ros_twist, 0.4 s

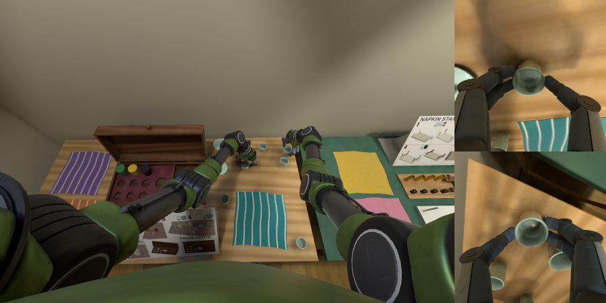R 658 -325 42, 0 0 -100, -85 -53 0, 38, tips 0 -27 145, 12 28 146, -12 28 146. L 547 -78 42, 0 0 -100, -20 -98 0, 38, tips 0 27 145, 12 -28 147, -12 -28 147. Base. Head 3 60. Camera 102 2 963, 49 3 -87, 5 -100 0

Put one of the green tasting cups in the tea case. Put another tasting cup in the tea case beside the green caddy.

right_twist: {linear: {x: 0.001, y: 0.000, z: 0.076}, angular: {x: 0.00, y: 0.00, z: 0.00}}
right_gripper: {position: 0.023}
right_thumb: {thumb_x: 0.000, thumb_y: 0.000, thumb_z: 0.000}
right_index: {index_x: 0.000, index_y: 0.000, index_z: 0.000}
right_middle: {middle_x: 0.000, middle_y: 0.000, middle_z: 0.000}
left_twist: {linear: {x: 0.001, y: -0.001, z: 0.103}, angular: {x: 0.00, y: 0.00, z: 0.00}}
left_gripper: {position: 0.024}
left_thumb: {thumb_x: 0.000, thumb_y: 0.000, thumb_z: 0.000}
left_index: {index_x: 0.000, index_y: 0.000, index_z: 0.000}
left_middle: {middle_x: 0.000, middle_y: 0.000, middle_z: 0.000}
cmd_vel: {linear: {x: 0.000, y: 0.000}, angular: {z: 0.000}}
head: {pan: 0.00, tilt: 0.00}
